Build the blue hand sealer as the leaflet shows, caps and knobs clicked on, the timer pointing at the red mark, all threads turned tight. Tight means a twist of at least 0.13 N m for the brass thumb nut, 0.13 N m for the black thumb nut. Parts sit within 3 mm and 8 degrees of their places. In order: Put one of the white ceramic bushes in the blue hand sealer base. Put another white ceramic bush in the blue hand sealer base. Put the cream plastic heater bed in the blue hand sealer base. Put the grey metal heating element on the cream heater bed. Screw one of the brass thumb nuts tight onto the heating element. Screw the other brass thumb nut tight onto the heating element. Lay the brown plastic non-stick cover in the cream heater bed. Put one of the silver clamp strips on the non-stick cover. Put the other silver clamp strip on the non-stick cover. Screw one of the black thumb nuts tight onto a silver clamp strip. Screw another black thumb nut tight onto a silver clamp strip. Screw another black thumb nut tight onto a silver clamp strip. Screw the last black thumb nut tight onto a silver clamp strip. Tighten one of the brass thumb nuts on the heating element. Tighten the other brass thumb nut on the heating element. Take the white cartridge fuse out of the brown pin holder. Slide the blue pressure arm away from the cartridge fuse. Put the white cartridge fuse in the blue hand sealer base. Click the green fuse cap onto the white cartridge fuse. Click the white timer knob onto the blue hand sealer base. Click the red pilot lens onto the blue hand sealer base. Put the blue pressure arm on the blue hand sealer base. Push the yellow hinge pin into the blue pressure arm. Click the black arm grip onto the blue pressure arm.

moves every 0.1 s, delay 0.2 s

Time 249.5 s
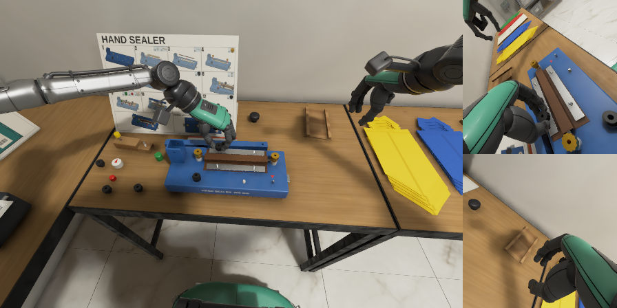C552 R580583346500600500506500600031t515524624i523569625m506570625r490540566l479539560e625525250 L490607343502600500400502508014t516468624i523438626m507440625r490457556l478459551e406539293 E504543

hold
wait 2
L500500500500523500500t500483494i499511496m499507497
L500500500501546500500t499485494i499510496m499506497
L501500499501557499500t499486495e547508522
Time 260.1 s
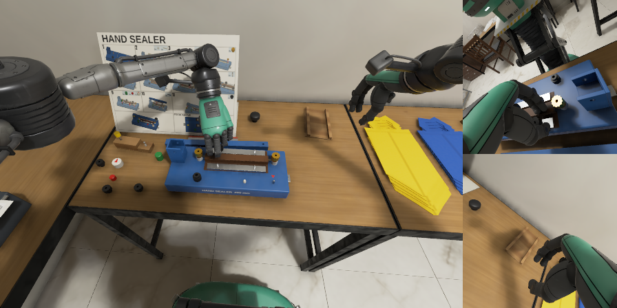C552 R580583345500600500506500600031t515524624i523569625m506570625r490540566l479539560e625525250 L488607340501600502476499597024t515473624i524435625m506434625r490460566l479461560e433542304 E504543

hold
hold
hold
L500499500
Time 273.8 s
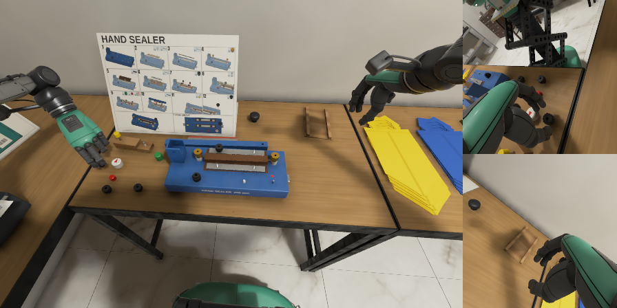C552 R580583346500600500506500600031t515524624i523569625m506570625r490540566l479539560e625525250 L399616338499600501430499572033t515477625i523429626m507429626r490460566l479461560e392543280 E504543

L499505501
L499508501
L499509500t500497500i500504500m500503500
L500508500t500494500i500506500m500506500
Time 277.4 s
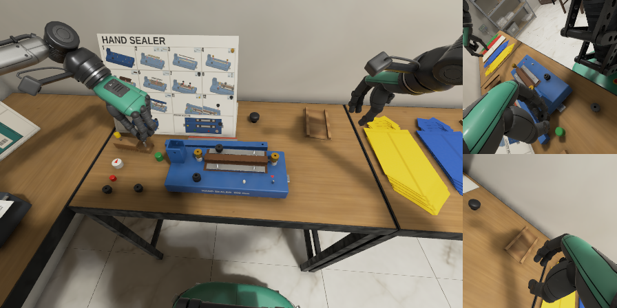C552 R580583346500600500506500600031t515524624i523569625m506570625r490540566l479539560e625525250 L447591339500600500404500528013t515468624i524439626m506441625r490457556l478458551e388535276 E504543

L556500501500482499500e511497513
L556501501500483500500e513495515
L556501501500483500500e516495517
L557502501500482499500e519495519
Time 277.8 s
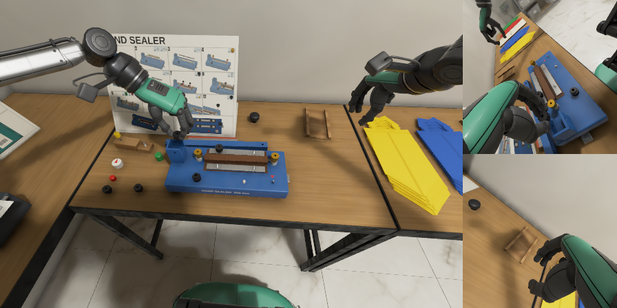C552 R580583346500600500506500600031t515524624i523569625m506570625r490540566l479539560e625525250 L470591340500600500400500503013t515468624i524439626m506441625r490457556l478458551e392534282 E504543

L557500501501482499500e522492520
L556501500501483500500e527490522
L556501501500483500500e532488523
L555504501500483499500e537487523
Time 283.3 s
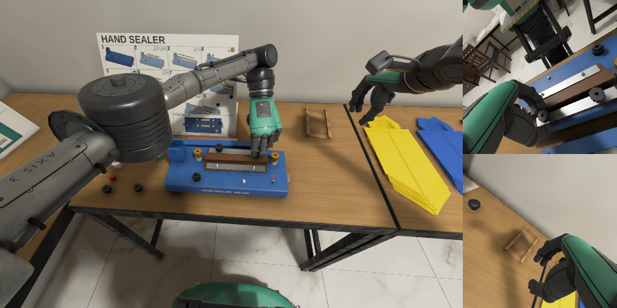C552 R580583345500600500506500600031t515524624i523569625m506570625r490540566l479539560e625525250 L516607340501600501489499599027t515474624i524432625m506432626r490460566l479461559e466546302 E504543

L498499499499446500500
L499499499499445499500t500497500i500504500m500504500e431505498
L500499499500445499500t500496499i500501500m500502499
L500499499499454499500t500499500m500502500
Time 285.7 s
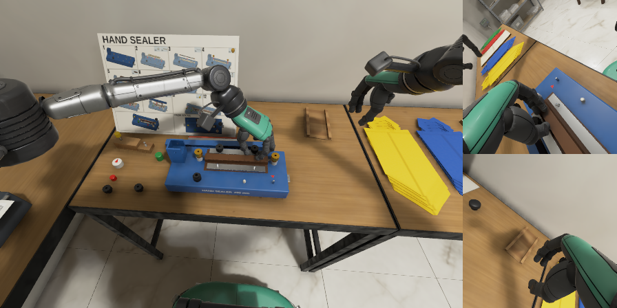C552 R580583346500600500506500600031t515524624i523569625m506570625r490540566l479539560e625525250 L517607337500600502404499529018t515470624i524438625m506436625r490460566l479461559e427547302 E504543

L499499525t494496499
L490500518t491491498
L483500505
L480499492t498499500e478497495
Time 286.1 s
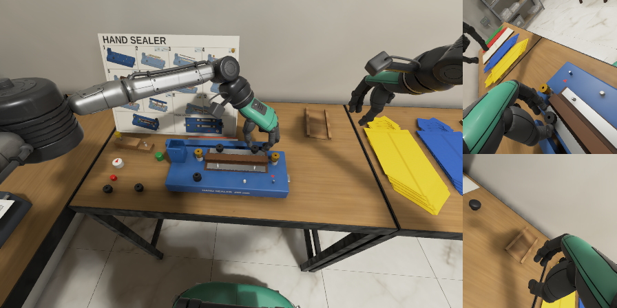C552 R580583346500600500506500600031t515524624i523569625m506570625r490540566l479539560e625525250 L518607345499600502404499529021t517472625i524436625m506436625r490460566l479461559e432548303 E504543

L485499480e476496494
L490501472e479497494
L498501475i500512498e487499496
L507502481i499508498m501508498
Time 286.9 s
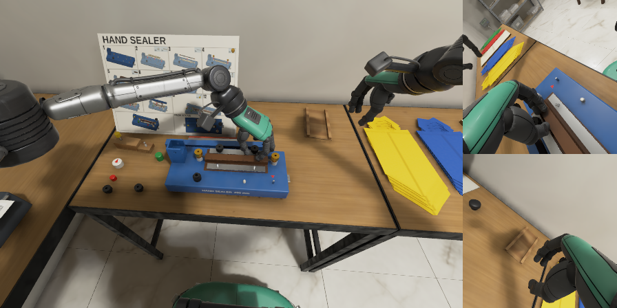C552 R580583346500600500506500600031t515524624i523569625m506570625r490540566l479539560e625525250 L517607337499600502404499529018t514470624i524438625m506437625r490460566l479461559e427548301 E504543

L498499525t494495499
L491499518t491491498e502498501
L483500505t496496499e489497498
L480499492t498499500e478497495
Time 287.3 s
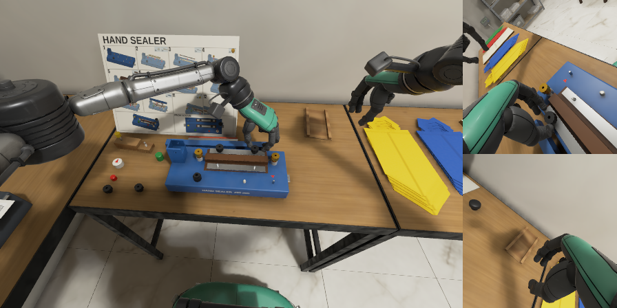C552 R580583346500600500506500600031t515524624i523569625m506570625r490540566l479539560e625525250 L518607345499600502404499529021t517472624i524436625m506436625r490460566l479461559e432548303 E504543

L484499480e475499494
L490501472i500507499e478499494
L498501475t501501500i500512498e487499496
L507502481i499509498
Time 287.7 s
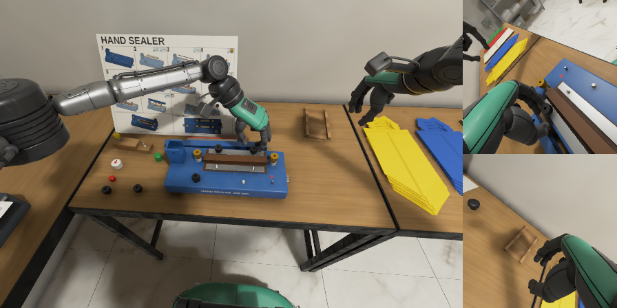C552 R580583345500600500506500600031t515524624i523569625m506570625r490540566l479539560e624525250 L512606342500600503404499529026t514470624i524427627m505432627r490460566l479461559e423547300 E504543

L515501494i500501500m500508497
L520500508m500502499
L516500519i500498501
L508499525
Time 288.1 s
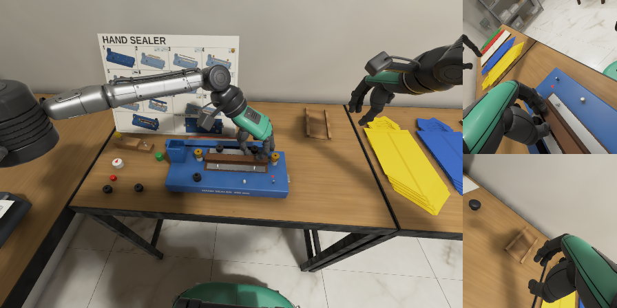C552 R580583346500600500506500600031t515524624i523569625m506570625r490540566l479539560e625525250 L517607337499600502404499529019t515471624i523437625m506437625r490460566l479461559e427547302 E504543

L498499525t494495499m500499500
L490499517t493490499
L483500505t497496500e488497498
L481500491t498499500e479496496
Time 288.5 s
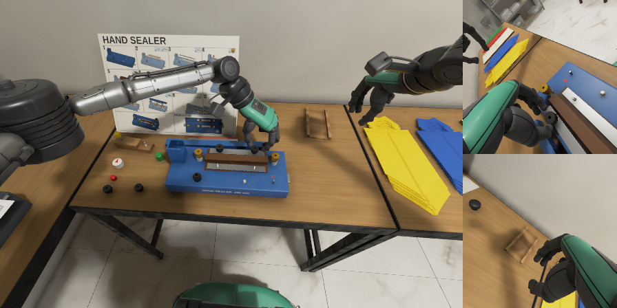C552 R580583346500600500506500600031t515524624i523569625m506570625r490540566l479539560e625525250 L518607345499600502404499529021t517472624i523436626m506436625r490460566l479461559e432548302 E504543

L484500480t500501500e476497494
L490501472e478499494
L498501480i500511498m500501500e490500497
L506503496i500508498m501508498e507502502
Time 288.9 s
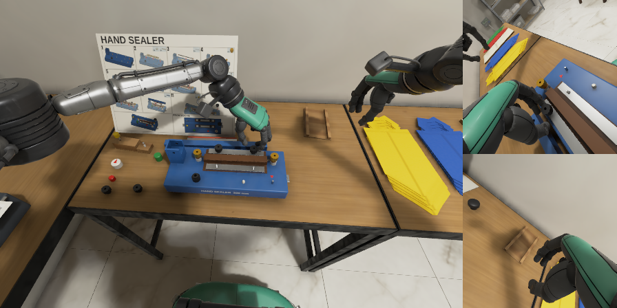C552 R580583346500600500506500600031t515524624i523569625m506570625r490540566l479539560e624525250 L512607342500600503404499529026t515470624i524427627m506431626r490460566l479461559e423547300 E504543

L510501510i500501499m500509498e517501505
L507501509i500499500
Lm500506498
L500499500
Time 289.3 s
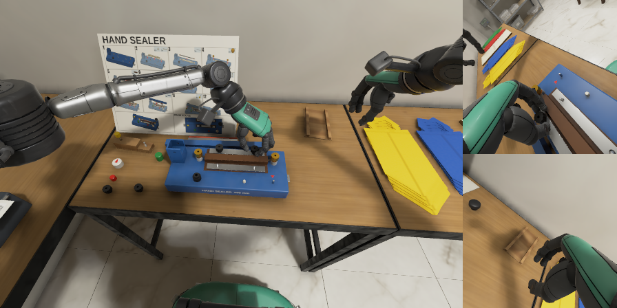C552 R580583346500600500506500600031t515524624i523569625m506570625r490540566l479539560e625525250 L515607341499600502404499529020t515471624i524437625m506435625r490460566l479461559e427547302 E504543

hold
hold
L508499498m500502500
L514498497499500500500m500501500
L511498506m500499500
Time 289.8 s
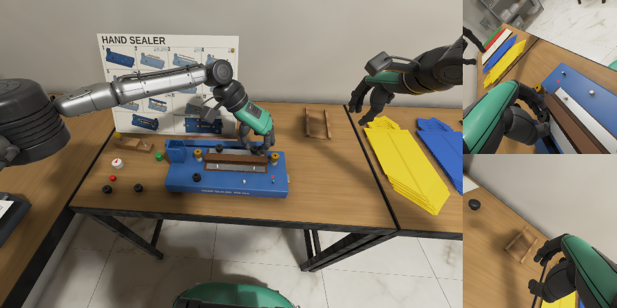C552 R580583346500600500506500600031t515524624i523569625m506570625r490540566l479539560e625525250 L515607341499600502404499529019t515471624i524436625m507437625r490460566l479461559e428547302 E504543

L504499517t500493499m500497500
L494499518500500499500t499490498
L485500509t500495499m500498501
L480500496t500499500
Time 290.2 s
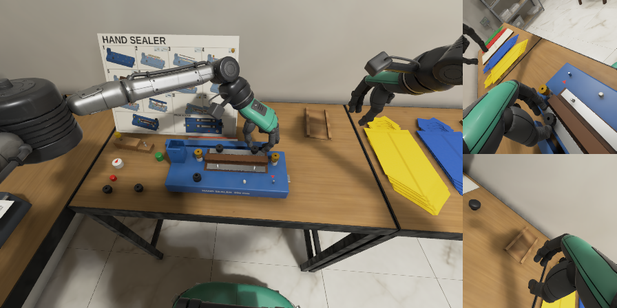C552 R580583346500600500506500600031t515524624i523569625m506570625r490540566l479539560e625525250 L518607345499600501404499529021t515472625i524436625m507437625r490460566l479461559e432548303 E504543

L482500484t500501500e476496495
L488501475
L495501473t500501500i500512498
L504502478i499512498m501506498
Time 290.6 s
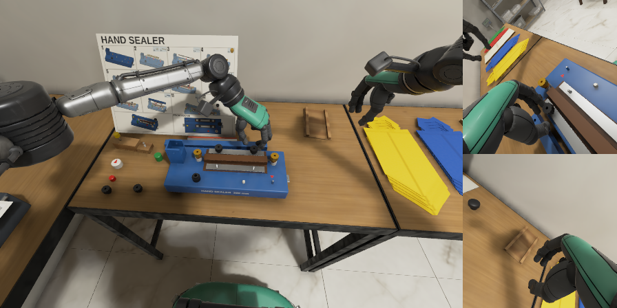C552 R580583345500600500506500600031t515524624i523569625m506570625r490540566l479539560e625525249 L512607342501600502404500529025t515470624i524426627m506433626r490460566l479461559e424547300 E504543

L512501489i500503499m500509497
L518500503i500499500
L518500515i500497501m500501500
L511499523m500499501
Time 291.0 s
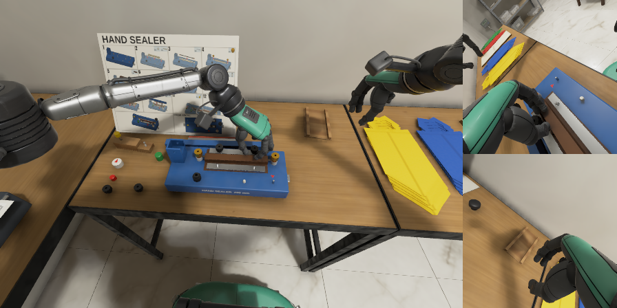C552 R580583346500600500506500600031t515524624i523569625m506570625r490540566l479539560e625525250 L516607336500600502404500529018t515470624i524438625m507437625r490460566l479461559e426548301 E504543

L503499526
L494499522t491492499m500499500
L486500510t495494499e494497499
L481500496t499499500
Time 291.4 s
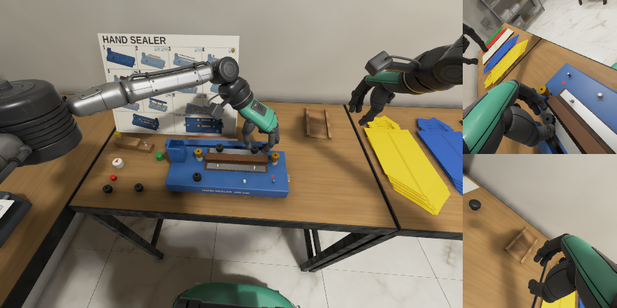C552 R580583346500600500506500600031t515524624i523569625m506570625r490540566l479539560e625525250 L519607345500600501404500529022t516473625i524436626m506436625r490460566l479461559e432549303 E504543

L482499484
L488500475
L494501473i500511498
L504502478i499511497
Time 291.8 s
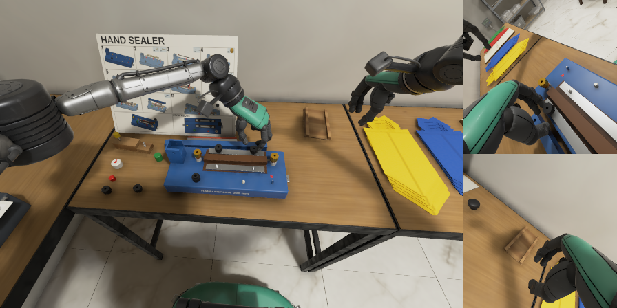C552 R580583346500600500506500600031t515524624i523569625m506570625r490540566l479539560e624525250 L512607343501600502404500529025t514470624i524426627m506434626r490460566l479461559e424548300 E504543

L512501489i500503499m500509498
L518500503i500499500
L518500514m500501500e523498507
L511499522m500499500
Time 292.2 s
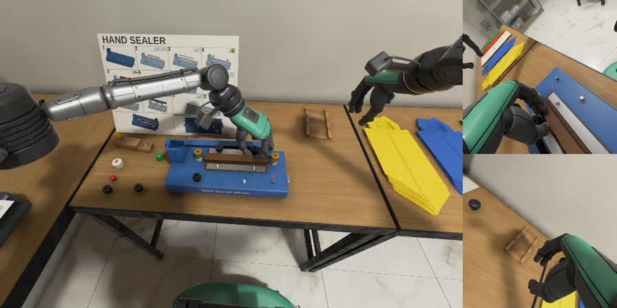C552 R580583346500600500506500600031t515524624i523569625m506570625r490540566l479539560e625525250 L517607337500600502404499529018t515471624i524437625m506437625r490460566l479461559e426548301 E504543

L503498526
L494499522t491492498m500499500
L486500511t496493498
L480500496t499498500
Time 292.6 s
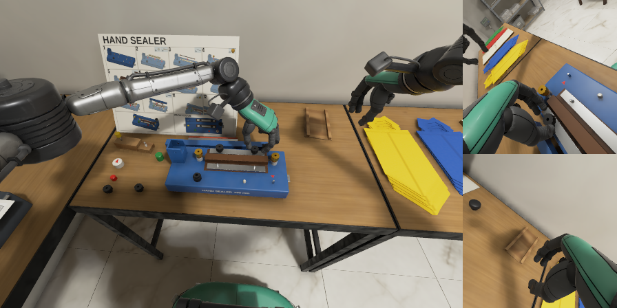C552 R580583346500600500506500600031t515524624i523569625m506570625r490540566l479539560e625525250 L519607345500600501404500529022t516473625i524436625m506436625r490460566l479461559e432548303 E504543

L482499483t501500500
L488501475
L494502473t501501500i500511498e482496495
L504503477i499512498
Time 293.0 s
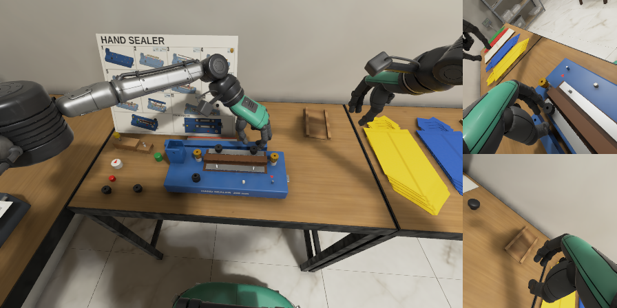C552 R580584346500600500506500600031t515524624i523569625m506570625r490540566l479539560e624525250 L512606342501600502404500529026t515470624i524428627m505431626r490460566l479461559e424548300 E504543

L511501489t500504501i500500499m501505498
L510500506i500496500
L504500518t500503500i500495501m500498500
L500500515
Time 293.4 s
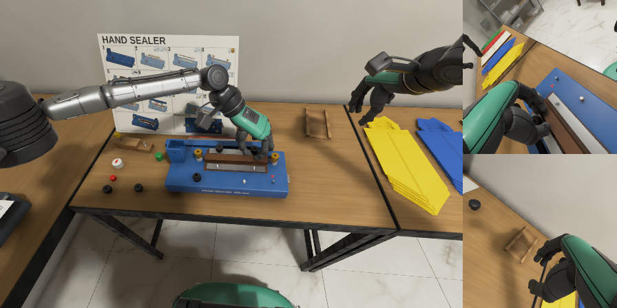C552 R580583346500600500506500600031t515524624i523569625m506570625r490540566l479539560e625525250 L515607336500600502404500529022t515472624i524436624m506434625r490460566l479461559e425548301 E504543

hold
hold
hold
L500500500500481500500
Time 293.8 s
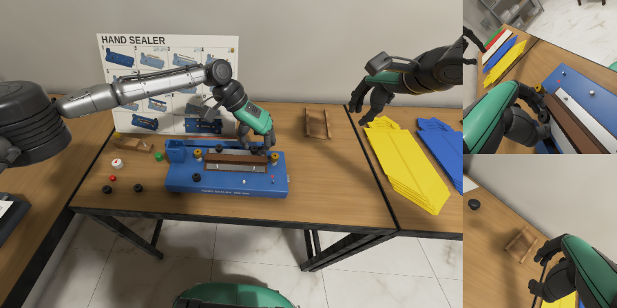C552 R580583346500600500506500600031t515524624i523569625m506570625r490540566l479539560e625525250 L515607341500600501404500529026t515474624i523433626m506433625r490460566l479461559e427548301 E504543

L501500501500462501500e476484495
L500499499500455500500
L500499498501458499500
L501500498500460499500e489496496
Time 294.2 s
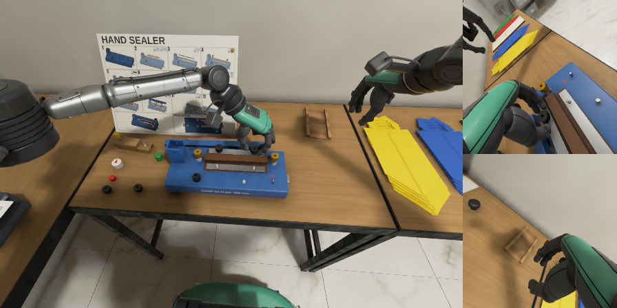C552 R580583346500600500506500600031t515524624i523569625m506570625r490540566l479539560e625525250 L515607341499600501400499496026t515474624i523433626m506433625r490460566l479461559e420543300 E504543

L502499499500459500500e494514496
L501500500500457500500
L500499501500454500500
L500499500501452500500t500496500i500505500m500504500
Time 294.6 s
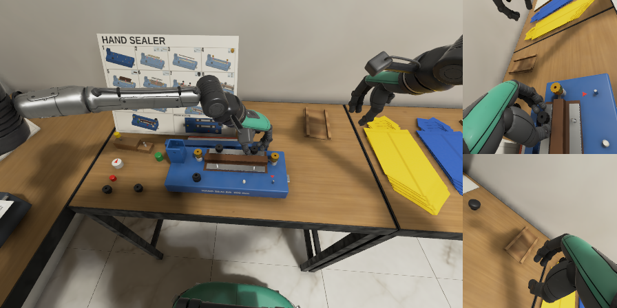C552 R580583346500600500506500600031t515524624i523569625m506570625r490540566l479539560e625525250 L516607341499600501419500442026t515474624i523433626m506433625r490460566l479461559e417545299 E504543

L501499500501450500500t500495500i500506500m500505500
L501500500501463500500t500495500i500506500m500505500
L500500501500501501500t500496500i500504500m500504500e501498500
L499501500499536501500t501498499i500501499m500501499e479489495
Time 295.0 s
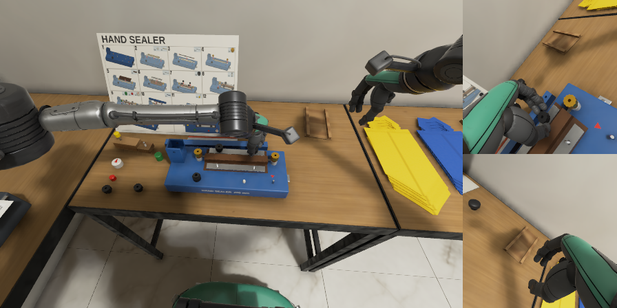C552 R580583346500600500506500600031t515524624i523569625m506570625r490540566l479539560e625525250 L516606341500600502472502404019t515471624i524437626m506437625r490460566l479461559e425549301 E504543

L498500500499550501500t501494499i500502499m500502499r500500499l500500499
L498500500500549500500t500490497i499504498m500504498r500500497l501500497e482485496
L499500500500546500500i499506498
L499500501500543500500t499491497i499507498m500506498r500500497l501499497
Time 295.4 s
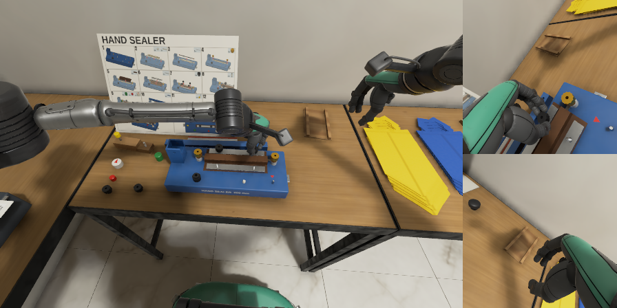C552 R580583346500600500506500600031t515524624i523569625m506570625r490540566l479539560e625525250 L516607341499600501433500426016t516469624i524439625m506437625r490460565l478461559e418544299 E504543

L499500501499541499500r500500497
L499500501499542499500l500500498
L500499501500544499500t498490497r500500497l500500498
L500499501500547500500
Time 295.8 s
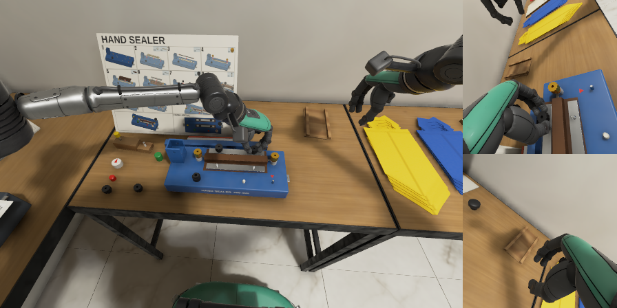C552 R580583346500600500506500600031t515524624i523569625m506570625r490540566l479539560e625525250 L515607341499600502401499485014t516468624i524440625m506438625r490460561l479460555e419545299 E504543

L501499501500552500500r500499497l500499498
L501499501499557500500
L501499501499559500500
L501499501499559500500t496494498i499504499m500502499l500500499e572491504
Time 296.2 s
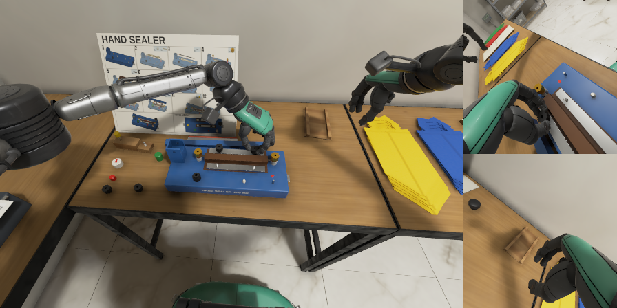C552 R580583346500600500506500600031t515524624i523569625m506570625r490540566l479539560e625525250 L516607341499600502410498544014t518468624i524440625m506439625r490459558l478459553e434550303 E504543

L501499500500559500500t498499500i500501500m500501500l500500501
L501499500500553500500t499501500i500501499m500498500r500500501l500500501
L500499499500532501500t500502500i500501499m500497500
Lt500502500i500500499m500497500
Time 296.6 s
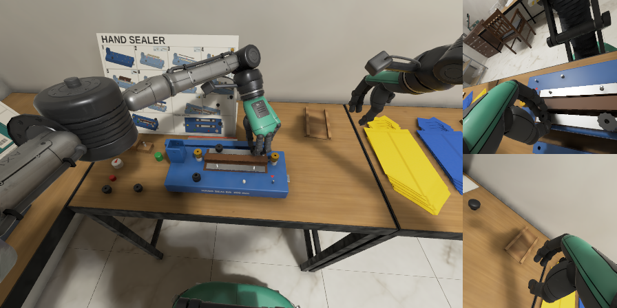C552 R580583346500600500506500600031t515524624i523569625m506570625r490540566l479539560e625525250 L516607341501600502480499598016t518469624i524437626m506439625r490459558l478459553e463547302 E504543

Lt500502500i500499500m500497501
Lt500502500i500498500m500497500
Lt500501500
Li500498500m500498500
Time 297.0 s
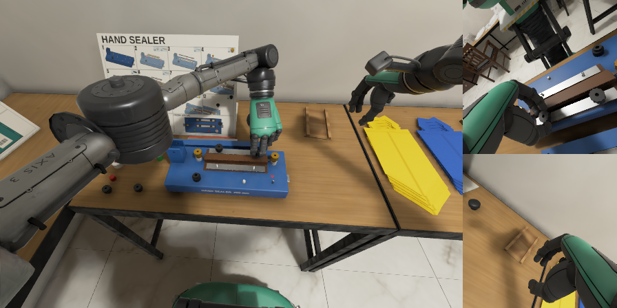C552 R580583346500600500506500600031t515524624i523569625m506570625r490540566l479539560e625525250 L516607340500600502490498599021t517472624i524436625m506436625r490459559l478459553e468546301 E504543

L501499499t499501500i500498500r500501504l501502503
L501499499t498501500m500498500l501501504
Lm500499500l500500503
Lt499501500r500500502l500500503
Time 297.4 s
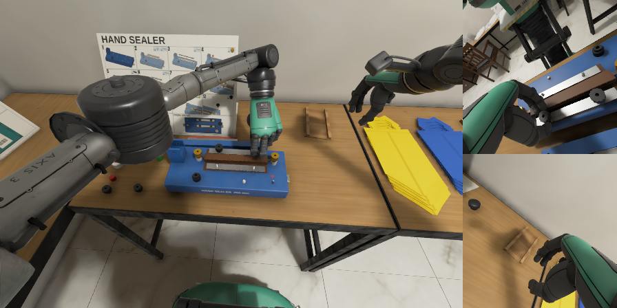C552 R580583346500600500506500600031t515524624i523569625m506570625r490540566l479539560e625525250 L516607340500600502490498599024t517473624i524434625m506434625r490460561l479460555e467546301 E504543

Lr500500502
Lt499501500i499499500r500500502l501501502
L500500499500486500500r500500502
L499500499499466499500e453505509
L497500500499453499500
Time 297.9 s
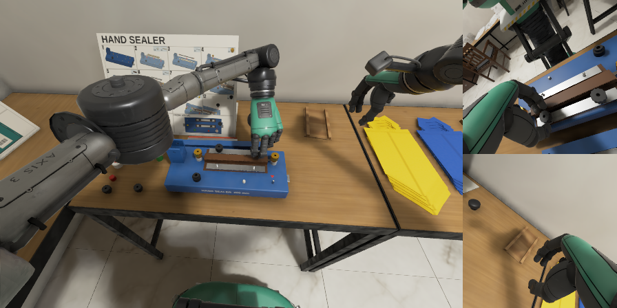C552 R580583346500600500506500600031t515524624i523569625m506570625r490540566l479539560e625525250 L516607340500600502488498599026t515474624i524433625m506433625r490460565l479461559e465547302 E504543

L498500500499449499500
L499500499500448499500e436507498
L500500499500448499500
L500499499500448499500
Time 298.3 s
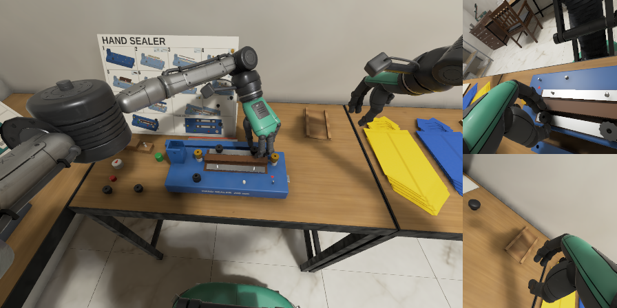C552 R580584346500600500506500600031t515524624i523569625m506570625r490540566l479539560e625525250 L516608341499600502431498572027t515474624i523432625m506433625r490460565l479461559e440550303 E504543

L500499499500449499500e455492490
L499499499500452498500
L500499499500456498500
L500500499500458499500
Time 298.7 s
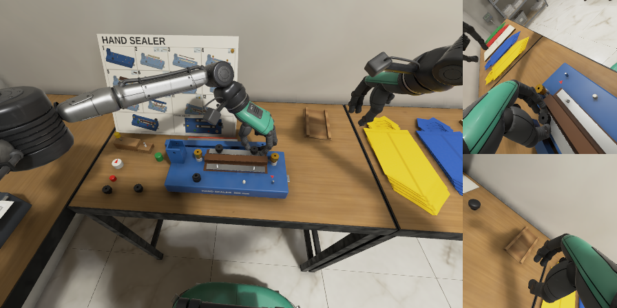C552 R580583346500600500506500600031t515524624i523569625m506570625r490540566l479539560e625525250 L516607341499600502400499499026t515474624i523432625m506433625r490460565l479461559e421547300 E504543

L501500499499458499500e491505496
L501500499500458499500t500499500i500501500m500501500e496527493
L500500500500454500500t500496500i500504500m500504500e505532495
L500499501500453500500
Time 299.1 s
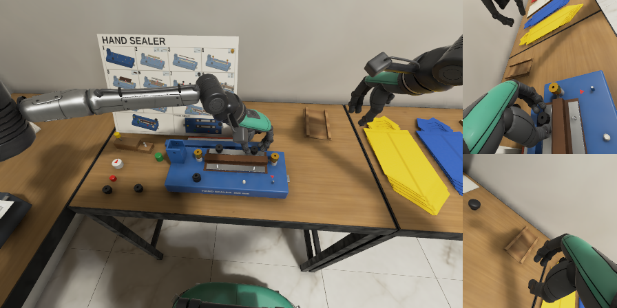C552 R580583346500600500506500600031t515524624i523569625m506570625r490540566l479539560e625525250 L516607340500600501417501444026t515474624i523433625m506433625r490460565l479461559e417549297 E504543

L500499501501481500500t500496500i500504500m500504500
L500500500500519501500t500497500i500504500m500504500
L498501501500541501500t500502500i500504500m500499500
L498501501500545500500t500495499i500501499m500502499e495485502
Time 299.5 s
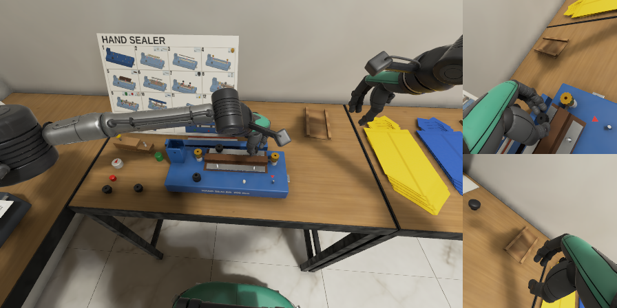C552 R580583346500600500506500600031t515524624i523569625m506570625r490540566l479539560e625525250 L516607340500600502439502421019t515471624i523437625m506437625r490460565l479461559e418554297 E504543

L499500501500545500500t501487496i499504498m500506497r500499498l500499498
L499500501500544500500t501480493i499507497m499509496r500500497l500500497
L500500501500545500500r500500497l501500497
L501499501499548500500t498482494i499508498m500508497r500500497l501500498
